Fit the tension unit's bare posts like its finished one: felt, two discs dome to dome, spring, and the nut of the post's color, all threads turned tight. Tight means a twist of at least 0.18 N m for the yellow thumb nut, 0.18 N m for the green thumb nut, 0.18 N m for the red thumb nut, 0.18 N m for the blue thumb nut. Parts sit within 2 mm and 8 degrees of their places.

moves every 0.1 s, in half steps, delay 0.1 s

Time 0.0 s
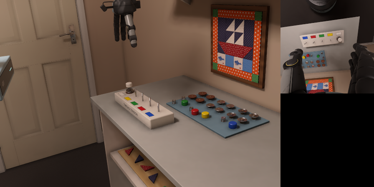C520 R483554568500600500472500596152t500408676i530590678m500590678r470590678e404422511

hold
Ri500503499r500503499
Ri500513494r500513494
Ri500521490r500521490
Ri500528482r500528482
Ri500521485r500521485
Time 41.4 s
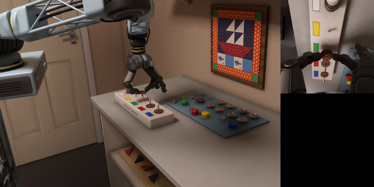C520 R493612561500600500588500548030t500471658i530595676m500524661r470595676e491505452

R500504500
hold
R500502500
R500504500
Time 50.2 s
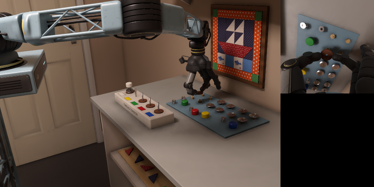C520 R555619567500600500576500565030t500471658i530607670m500524660r470607670e500521471

R399436515500508500500i500492505r500492504e487448471
R385454516499510503500e487454477
R376466517499510503500e489460483
R372480516499512503500i500499500m500491496r500496502e492472488
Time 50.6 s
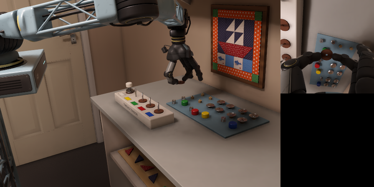C520 R530606571501600500580499560030t500471658i530598675m500524661r470598675e496508464

R373490518501514502500e494474494
R373498518501514502500e496478499
R375500519501512504500i500498500e498482507
R387502517499510504500e502488516
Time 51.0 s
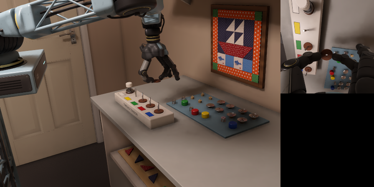C520 R504604574501600500586499552030t500471658i530597675m500524661r470595676e495503463

R403508513499508503500i500497501e504496518
R426514512e506504517
R448520508501502502500e506510511
R468522505
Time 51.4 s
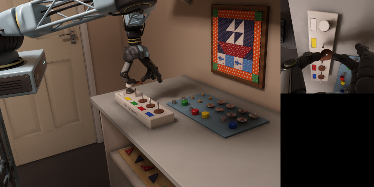C520 R488607576501600500588499548030t500471658i530595676m500524661r470595677e496503467

R484522502
R494514500
R498508501
R500504500
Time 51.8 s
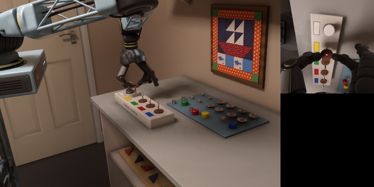C520 R485610577500600500588500548030t500471658i530595676m500524661r470595677e497504468

R500502500
hold
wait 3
R500502500
R500506500
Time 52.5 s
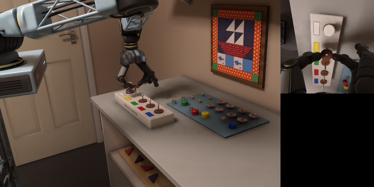C520 R485611577500600500588500548030t500471658i530595676m500524661r470595677e497504468

R500508500
R500506500
R500504500
R500504500
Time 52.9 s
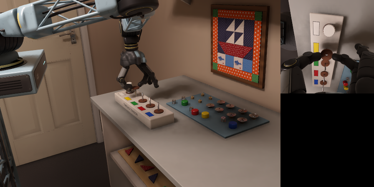C520 R485612577500600500588500548030t500471658i530595676m500524661r470595677e497505468

hold
R500502500
R500502500
R500504500
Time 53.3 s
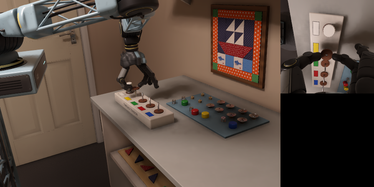C520 R485613577500600500588500548030t500471658i530595676m500524661r470595677e497505468

hold
R500502500
R500504500
R498508501e503514501
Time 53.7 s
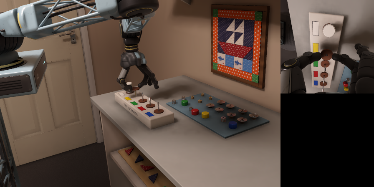C520 R485613577500600500588500548030t500471658i530595676m500524661r470595677e497506469

R498510501e503514501
R500510500
R500510500
R500510500
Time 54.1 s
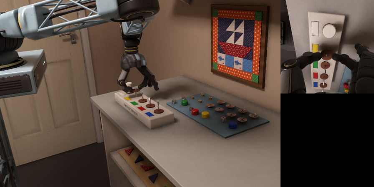C520 R485616577500600500588500548030t500471658i530595676m500524661r470595677e498508469

R500510500
R500510500
R500510500
R499510498
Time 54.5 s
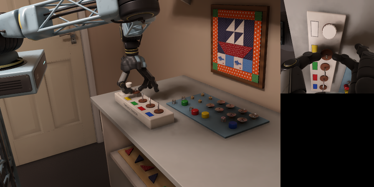C520 R485618577500600500588500548030t500471658i530595676m500524661r470595677e498509469

R499510498
R500510500
R500510500
R500510500
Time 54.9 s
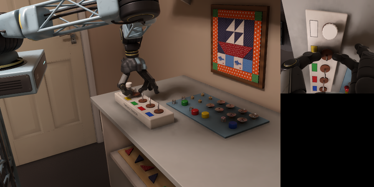C520 R485620577500600500588500548030t500471658i530595676m500524661r470595677e498510470

R500510500e502512499
R500510500e502514499
R500508500
hold
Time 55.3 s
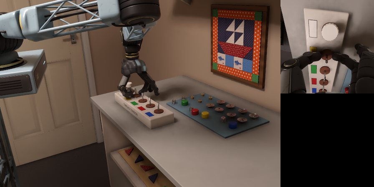C520 R485622577500600500588500548030t500471658i530595676m500524661r470595677e498512470

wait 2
R500498500t500503499m500495498
Rt500500501m500499500
R500498500t500499500m500501500
hold
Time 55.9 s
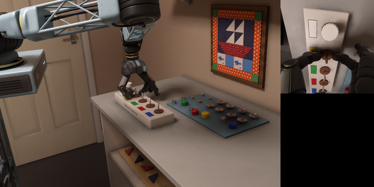C520 R485622577500600500588500548030t500470659i530595676m500524661r470595677e498512470

Rt500498499m500502500
Rt500496500i500514493m500506500r500514493
R500496500t500493500i500517491m500508500r500517491
R500488500t500495500i500517490m500508500r500521487
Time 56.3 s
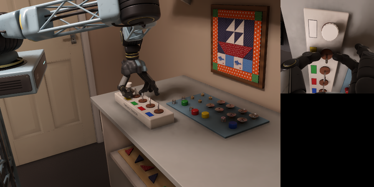C520 R485622577500600500588500548036t500468658i530601674m500527661r470601674e498512470

R500466500i500516489m500505499r500518487
R504444499i500514490r500512491e492468490
R521430493500498500500i500511491r500509493e488464479
R543432485500494500500i500506495e485466469
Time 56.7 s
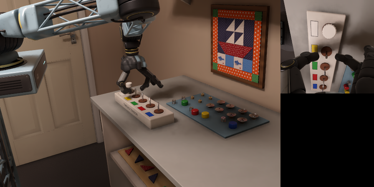C520 R486613577500600500588500548046t500464658i530621661m500533660r470621660e497505467

R580452474501486502500r500502498e485480463
R611474465498478501500r500502498e488498462
R628492460498472501500e493512469
R630502460500468500500r500503497e495520474
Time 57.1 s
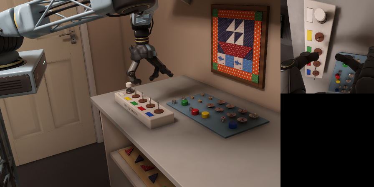C520 R504604571500600500581500559047t500464658i530624657m500534660r470622659e494504460

R628506461500464500500e498528477
R629508458499462498500e501530485
R629512458499462498500e502526495
R628518461501462497500r500504496e505528502
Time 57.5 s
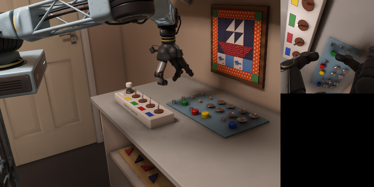C520 R528605563499600500565501576047t500464658i530624657m500534660r470622659e494509457

R626522461501462496500e510538511
R626528461499462496500e511538517
R624536460499466496500e515542531
R621538463499470496500e515546535
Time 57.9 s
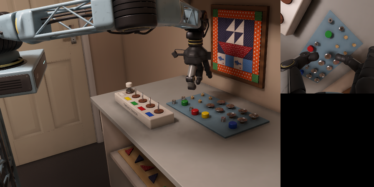C520 R558611553499600500539500592047t500464658i530624657m500534660r470622659e497519460

R607538468499476496500
R592534471499482496500
R569528480499486496500
R550522486501490496500
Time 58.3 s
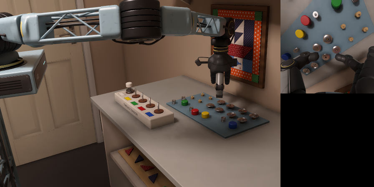C520 R580618546499600500523500597047t500464658i530624657m500534660r470622659e499526469

R531518493e505522515
R520514495499498498500
R510510499
R504506501
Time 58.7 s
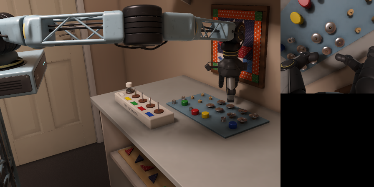C520 R586622545499600500519500598047t500464658i530624657m500534660r470622659e500529471

hold
hold
hold
hold
hold
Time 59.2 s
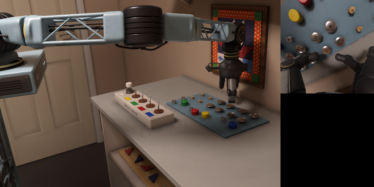C520 R586622545500600500520500598047t500464658i530624657m500534660r470622659e500530472

R499516498e499514496
R497530499e499526498
R498534501
R500524500
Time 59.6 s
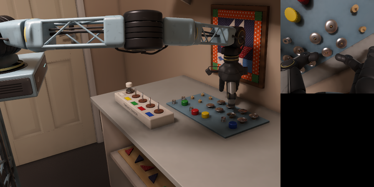C520 R586627545500600500520500598047t500464658i530624657m500534660r470622659e500533471

R500520500
R500516500
R500508500
R500504500
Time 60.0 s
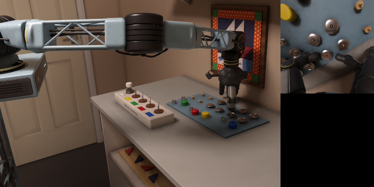C520 R586630545500600500520500598047t500464658i530624657m500534660r470622659e500535472

hold
hold
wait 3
Rt500502500m500497500r500503498
Rt500504500m500495500
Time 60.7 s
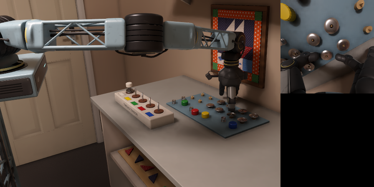C520 R586631545500600500520500598047t500464658i530624657m500534660r470622659e500535472

hold
Rm500495500
Rt500505500m500495500
Rt500505500m500495500
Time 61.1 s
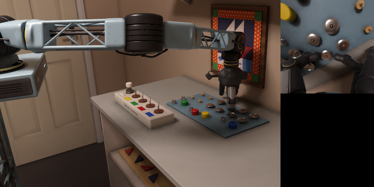C520 R586631545500600500520500598038t500467658i530624657m500528660r470624657e500535472

Rt500505500m500495500
Rm500495500
Rt500503499m500495500
Rt500500499m500498499r500499501
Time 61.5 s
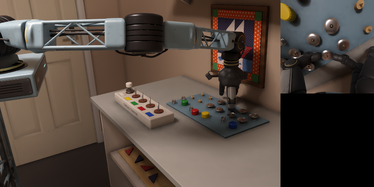C520 R586631545500600500520500598029t500471658i530624657m500524660r470625657e500535472

Rt500501498i500496504m500496497r500495504
Ri500493506r500493506
R500500500t500503499i500493506m500495499r500492506
R500496500i500494505m500497500r500492506
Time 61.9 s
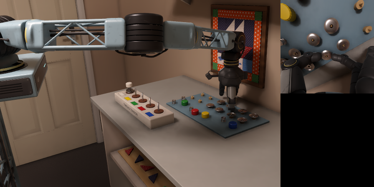C520 R586630545500600500520500598026t500472657i530620661m500521658r470620661e500535472

R500492500i500495504r500492506
R499488498t500503500m500497500
R497476499r500494504
R496456499t500503499m500496499
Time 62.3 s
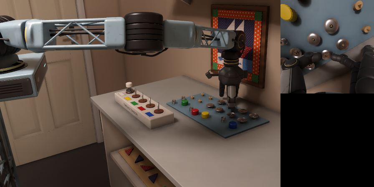C520 R586629545500600500520500598023t500473657i530615665m500520659r470612667e500533472

R477440495500504500500t500504499m500495498e494466472
R447432487500512500500e486456443
R417436481500522500500e476448421
R394442476501532502500e469442413
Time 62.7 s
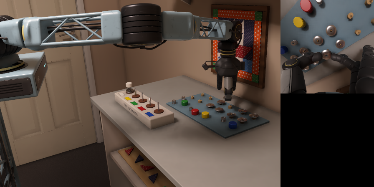C520 R579616543501600500525500597023t500474658i530614666m500520660r470608669e497523461

R379452475501540502500e461442410
R374460473501546502500e460446417
R371470472501550502500e458452424
R369480472501552504500e455454429
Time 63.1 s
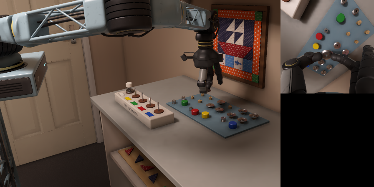C520 R553607538502600500553499585023t500474658i530614666m500520660r470608669e488511442

R369488472501552504500e456458435
R369494472501548504500e455462440
R381500475501542504500e460472448
R396506478499532504500e468482458
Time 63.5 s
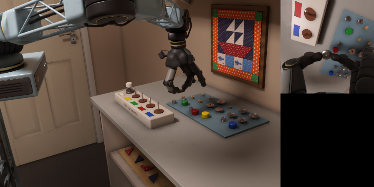C520 R526604532502600500579499561023t500474658i530614666m500520660r470608669e479503430

R420516484499522504500e479494471
R443524489501514504500e487504481
R466526493501508502500e494508489
R482522496e501512497
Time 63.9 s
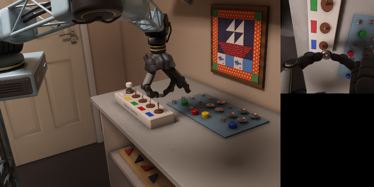C520 R511608529501600500588499548023t500474658i530614666m500520660r470608669e475502425

R494516500
R498510501
R500506500
hold
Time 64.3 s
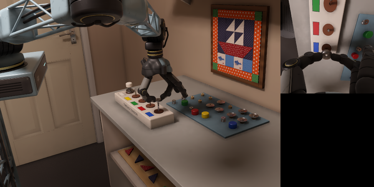C520 R509611529500600500588500548023t500474658i530614666m500520660r470608669e476504425

hold
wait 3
R500502500
R500506500
R500508500
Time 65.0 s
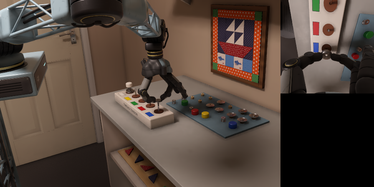C520 R510612529500600500588500548023t500474658i530614666m500520660r470608669e476504425

R500508500
hold
R500502500
R500502500
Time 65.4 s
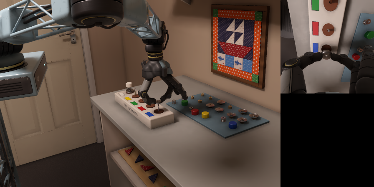C520 R510613529500600500588500548023t500474658i530614666m500520660r470608669e476504425

R500504500
hold
R498502501
R498502501
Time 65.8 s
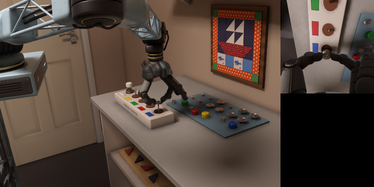C520 R510613529500600500588500548023t500474658i530614666m500520660r470608669e476505425

R500504500
R500504500
R500508500
R500510500
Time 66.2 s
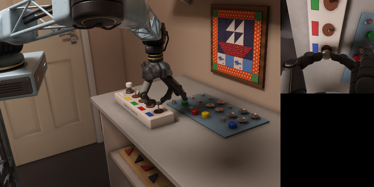C520 R509614529500600500588500548023t500474658i530614666m500520660r470608669e477505425

R500510500
R500510500
R500510500e502512499
R500510500
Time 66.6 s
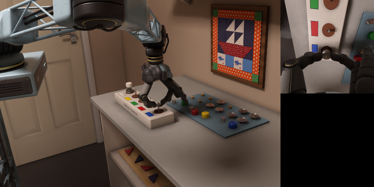C520 R510617529500600500588500548023t500474658i530614666m500520660r470608669e477507425

R500510500
R500510500
R500510500
R500510500
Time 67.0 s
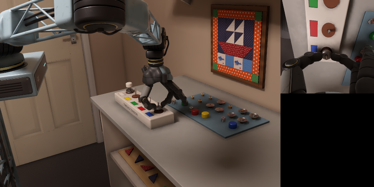C520 R510619529500600500588500548023t500474658i530614666m500520660r470608669e478508426

R498510501
R500510500
R500510500
R500508500
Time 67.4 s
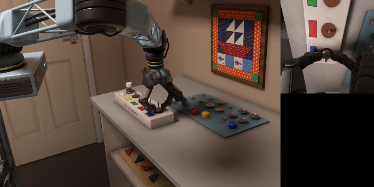C520 R510621529500600500588500548023t500474658i530614666m500520660r470608669e478509426

hold
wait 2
Rt500502500m500497499
R499498498t500501500m500499500
Rt500499500m500501500
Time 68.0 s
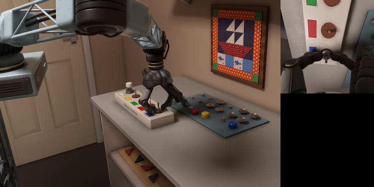C520 R510622529500600500588500548023t500474658i530614666m500520660r470608669e478509426

R500498500
Rt500498500m500502500
Rt500498500m500502500
R500496500t500495500i500501500m500506500r500501499
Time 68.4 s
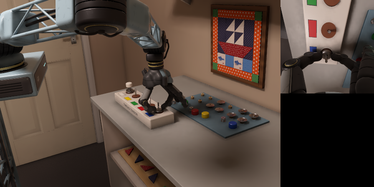C520 R510621529500600500588500548025t500473658i530614666m500521660r470608669e478509426

R500488500t500492500i500505496m500509500r500508494e497498497
R500466500t500491500i500507494m500511500r500512492e492484494
R503446501t500494500i500505496m500508500r500513491e490472497
R520432510500506500500t500497500i500508493e496464506
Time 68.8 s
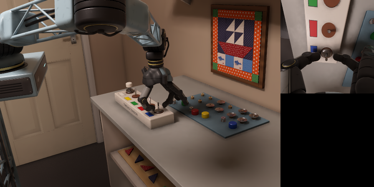C520 R510617529500600500588500548042t500466658i530617664m500531660r470617663e477506425

R545434518500512500500i500508493r500505496e506468521
R580454533501526502500i500505496e526488544
R607474544501538502500i500504497e541502562
R622494550500550500500e550514575
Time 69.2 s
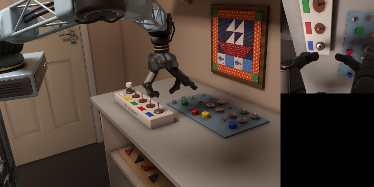C520 R522605534500600500594500535046t500464658i530624658m500534660r470624657e481503433

R624506551499556498500i500501499e550520582
R622516550499558498500e550528586
R622526550499560498500e546534588
R619538549499556498500e543540591
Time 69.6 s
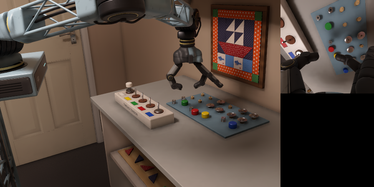C520 R548606544499600500600501495047t500464658i530623658m500534660r470625657e492508451

R614544546501552496500e539544590
R600546541501542496500i500502498e532546582
R584542534499530496500e524546574
R564536524499520496500
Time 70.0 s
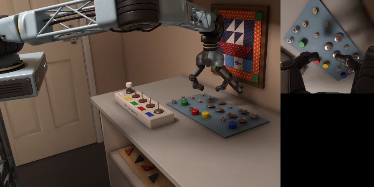C520 R570615553498600500592502462047t500464658i530623658m500534660r470625657e499519470

R545530518499512496500
R529522509501506496500
R517516505501504497500
R509512501
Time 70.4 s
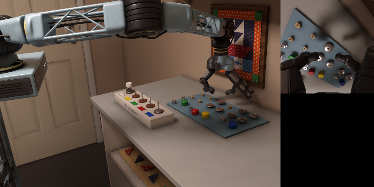C520 R579621556499600500589501454047t500464658i530623659m500534660r470625657e501523477

R503506503
R501504502499500498500
hold
hold
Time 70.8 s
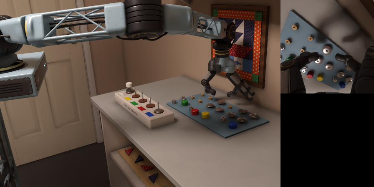C520 R580622557500600500588500453047t500464658i530623659m500534660r470625657e501524478

hold
hold
R500514500
R502530499e501520502
R502536499e501524502
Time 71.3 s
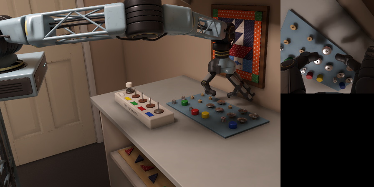C520 R580625557500600500588500453047t500464658i530623659m500534660r470625657e501525478

R499530498e500518500
R497520499e500510500
R500514500e500512500
Re501506502
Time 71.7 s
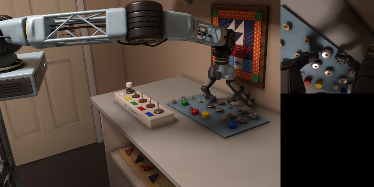C520 R580630557500600500588500453047t500464658i530623659m500534660r470625657e501528478

R500506500
hold
hold
hold
